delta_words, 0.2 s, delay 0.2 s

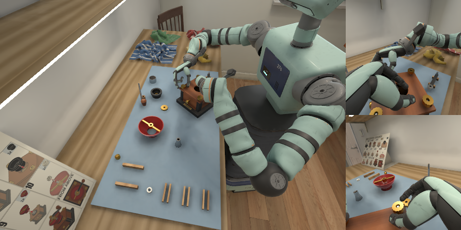R 45 481 592, 14 61 -78, -99 0 -17, 18, tips 13 18 104, 13 61 105, 5 36 62. L 150 451 560, 48 69 54, 74 0 -67, 8, tips 13 -25 105, 13 -54 105, 5 -37 62. Camera 594, 0 76 66, 100 0 0

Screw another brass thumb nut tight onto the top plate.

R right 1 tipaway 0 close 1t500499500i500500501m500500500 L left 38 up 22 near 5 tipnear 1 cw 11 open 3t501502500i500499500m500500500
